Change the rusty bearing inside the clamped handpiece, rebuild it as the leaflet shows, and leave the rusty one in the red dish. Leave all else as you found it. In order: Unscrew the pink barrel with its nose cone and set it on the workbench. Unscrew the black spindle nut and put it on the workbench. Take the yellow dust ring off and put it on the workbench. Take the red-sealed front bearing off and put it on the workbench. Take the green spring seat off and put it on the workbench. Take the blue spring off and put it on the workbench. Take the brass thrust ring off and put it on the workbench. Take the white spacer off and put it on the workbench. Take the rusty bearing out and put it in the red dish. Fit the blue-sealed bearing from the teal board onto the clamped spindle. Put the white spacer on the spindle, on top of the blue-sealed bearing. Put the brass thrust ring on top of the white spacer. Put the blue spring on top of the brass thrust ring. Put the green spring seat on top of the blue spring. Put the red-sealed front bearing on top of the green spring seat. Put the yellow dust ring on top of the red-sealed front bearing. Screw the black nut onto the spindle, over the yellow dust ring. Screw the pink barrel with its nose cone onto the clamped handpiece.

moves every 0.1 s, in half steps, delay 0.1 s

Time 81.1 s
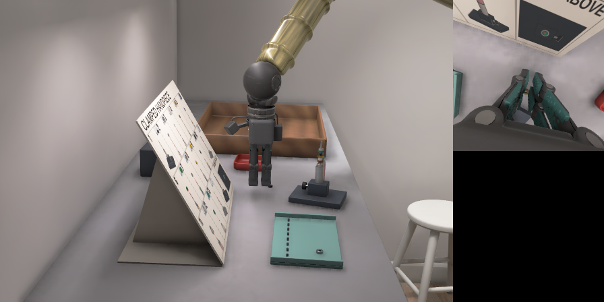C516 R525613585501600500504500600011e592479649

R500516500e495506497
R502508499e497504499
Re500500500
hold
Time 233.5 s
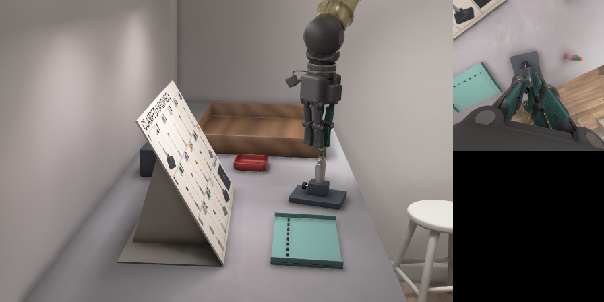C516 R557586580499600500580500560010e615458659

R506498500500560500500e505476482
R506498498500546500500
hold
hold
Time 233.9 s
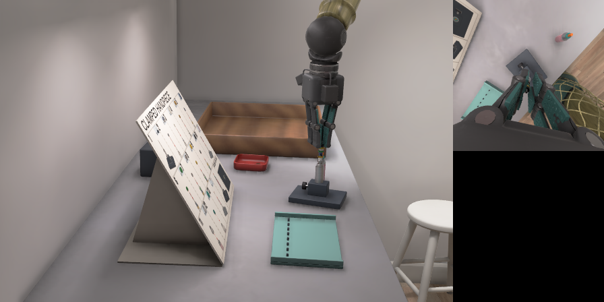C516 R558586581500600501598500522011e615453655

R499498498500502500517
hold
hold
hold
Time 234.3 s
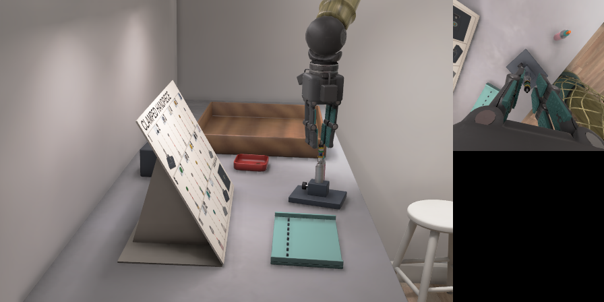C516 R558586580500600501598500520028e615453654

hold
R502496499
R502488499
R502478499
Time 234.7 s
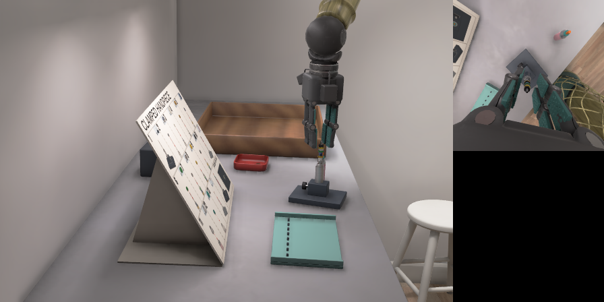C516 R558585580500600501598500520028e616453654

R499470498e516496512
R504470513500484500500
R511474536500462500500
R514484550499436498500e543538570
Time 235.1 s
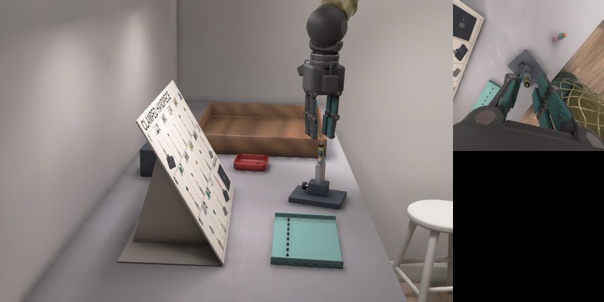C516 R558580581500600501597500524028e620452658

R514494550499414498500e537556576
R509500543500404500500e532558568
R510500537502402499500e529554558
R513500534502402499500e528552550
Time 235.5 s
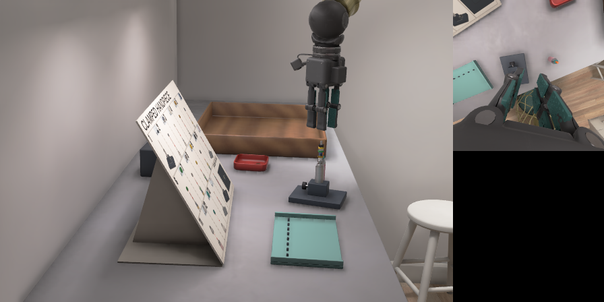C516 R561578592499600499567501575028e629463674

R513502534502404499500e527552546
R511506536501404497500e527554544
R510508537501404497500e528554542
R510512537502404499500e529554539
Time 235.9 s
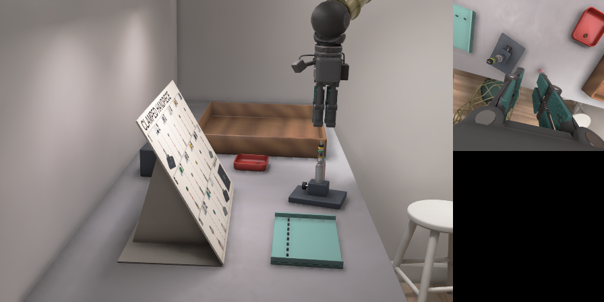C516 R564578600500600500499500600028e636475685

R512524538502404499500e527558538
R510536539502408499500e527562538
R508550531500440500500
R504556520
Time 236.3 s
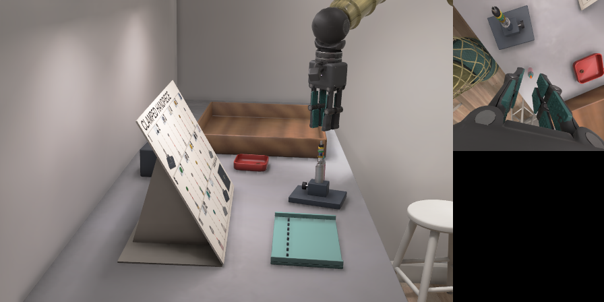C516 R566583609500600500433500574028e642489694

R503546510502498499500
R503532501502500499500
R501516497
R501508497e496510501
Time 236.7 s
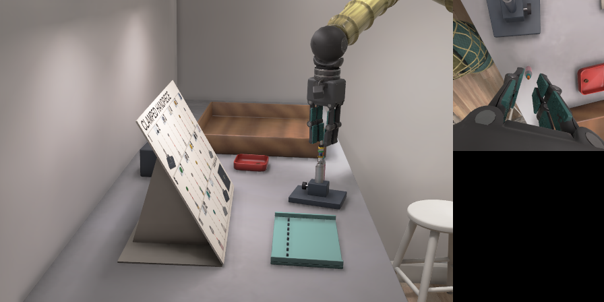C516 R566594611500600500426500567028e641493695

Re501508504
hold
hold
hold
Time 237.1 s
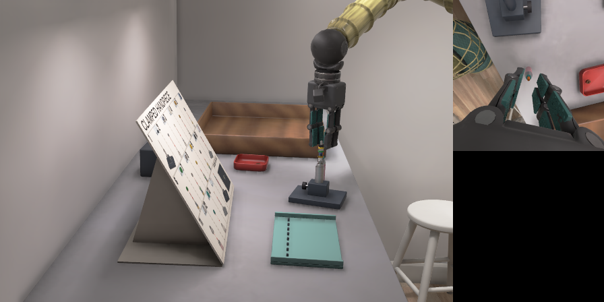C516 R566595612500600500426500567028e641494695

hold
hold
R500522500500500500497
R500544500
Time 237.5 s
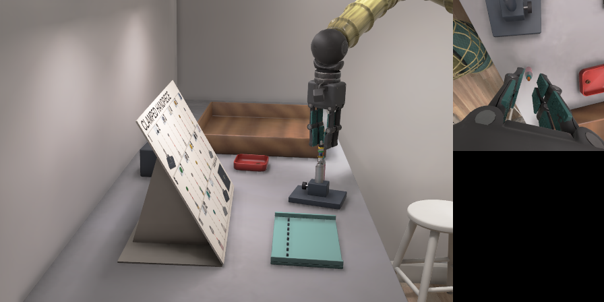C516 R566595611500600500426500567028e641494695

R500558500e476506491
R500560500e477512493
R502548499e482512495
R502530499
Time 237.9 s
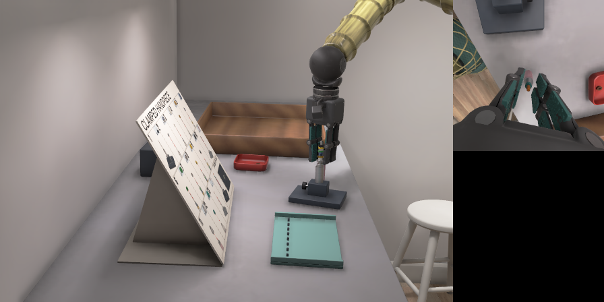C516 R566605612500600500426500567025e636495693

R499516498
R499508498
hold
hold
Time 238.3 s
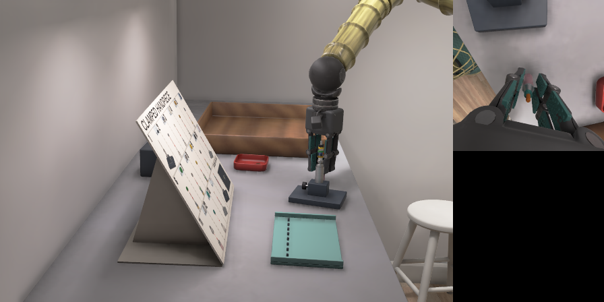C516 R566611611500600500426500567025e634495692

R502498499500500500491
hold
hold
hold
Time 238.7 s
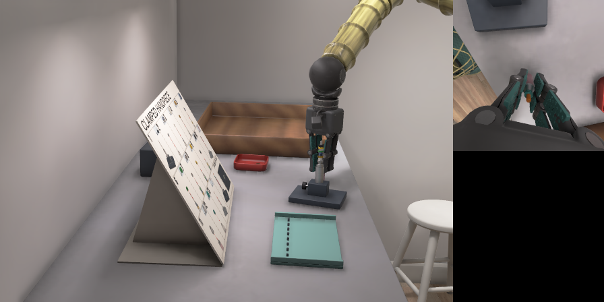C516 R566611612500600500426500567016e634495692

R499500498500500500494
hold
R500500500500500500493
hold
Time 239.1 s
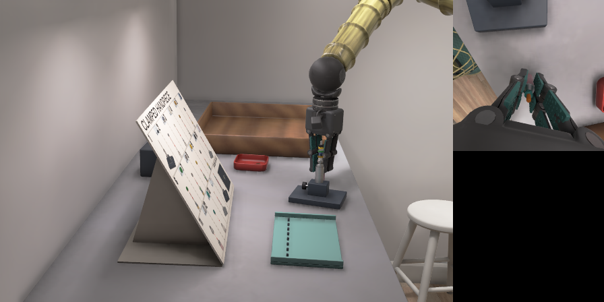C516 R566611611500600500426500567015e634495692

R502500499
hold
hold
R501480497
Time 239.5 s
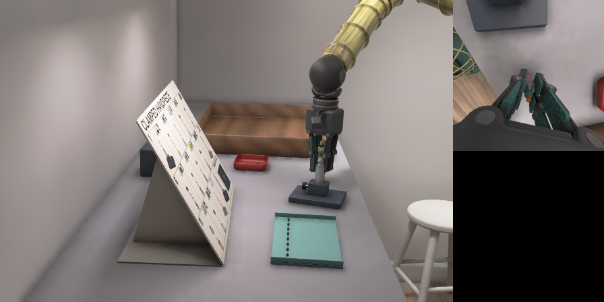C516 R566611612500600500426500567014e634496692

R501458497e519496509
R499430496e526490509
R499412492500496500500e527482506
R498406482500476500500e518474498
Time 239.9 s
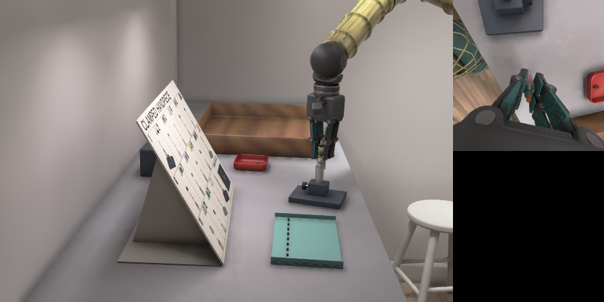C516 R566600611500600500426500567014e638495694

R498410473502450499504e508480498
R500422468501422497500e501526508
R502438466499402498500e494536508
R502452468499394498500e486504494
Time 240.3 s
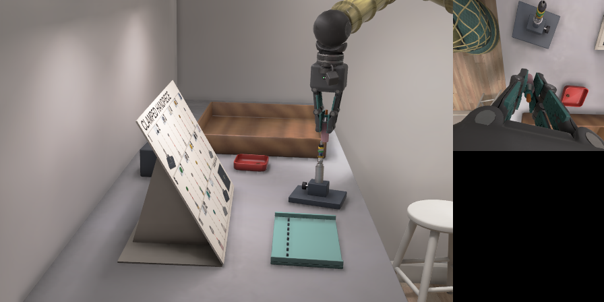C516 R566582605500600500404499528014e641494695

R502456461499392498500e481476485
R501464456499392498500e477472482
R501470456500392500500e476472478
R499480456500392500500e474476479
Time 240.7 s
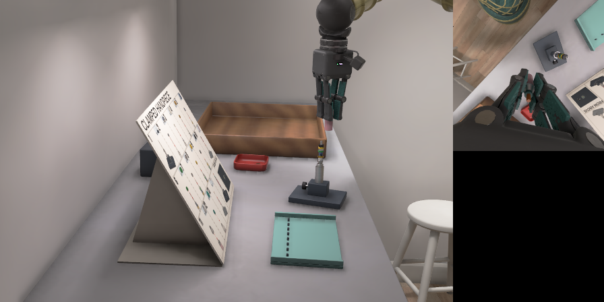C516 R566573598500600501414500448014e637491692

R496486459497394499500e472478477
R491494459499394498500e464480474
R487496454499394498500e461476468
R486498450499398498500e460464460
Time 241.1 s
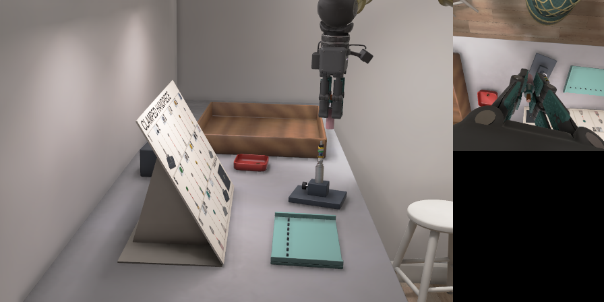C516 R565571590500600501469501405014e630486687

R486500450498408501500
R487508460498440501500
R492512473498472501500
R496508487498488501500
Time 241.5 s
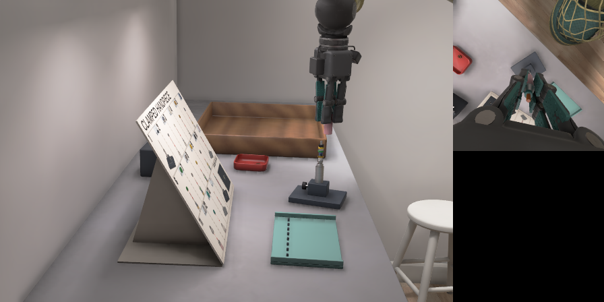C516 R562572580500600501533501406014e621479678

hold
hold
hold
hold
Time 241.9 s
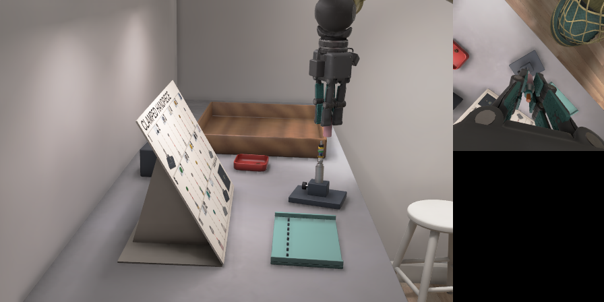C516 R562573578500600500538500407014e620479677

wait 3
R491502497
R482506495
R484514495
R491520497500502500500
